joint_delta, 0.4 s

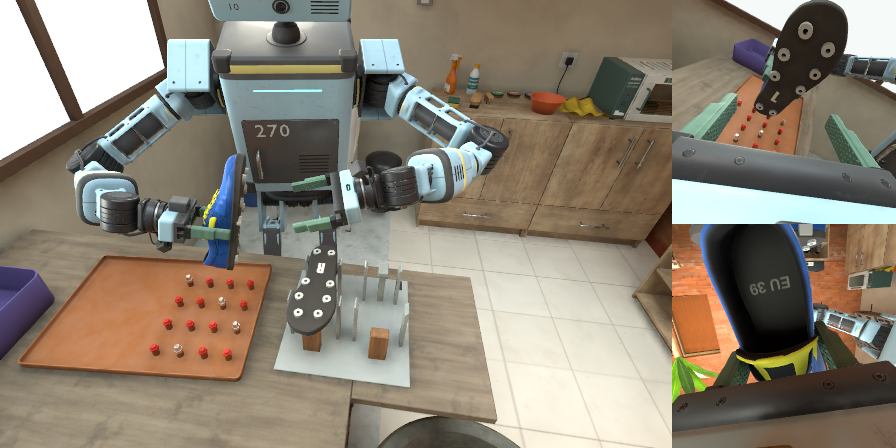R joints 56 52 -46 104 133 -55 101, 441 -126 284, -1 98 -20, -99 -4 -16, 70. L joints 81 47 -73 108 138 -36 -54, 445 27 330, 0 -98 -20, -99 -3 17, 106. Torso joints 495. Base. Camera 1061 60 768, -78 6 -62, 6 100 1

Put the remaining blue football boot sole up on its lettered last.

R473432502501540564546490 L374469610495544502321500
